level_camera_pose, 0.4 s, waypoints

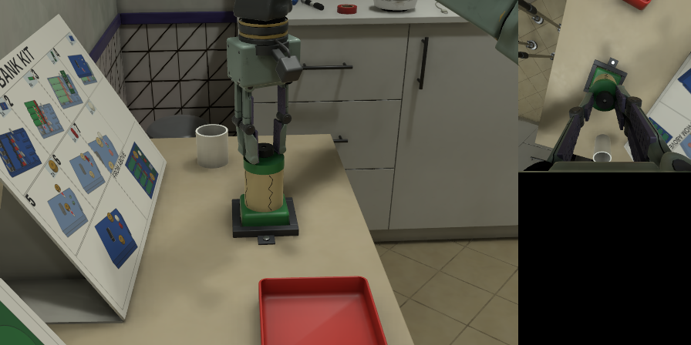R 5 348 787, 0 100 0, -90 0 -43, 35. Camera 474, 0 45 89, 100 1 0
R501587447500600500410500457035

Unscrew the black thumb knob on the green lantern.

R501587447500600500404500526017
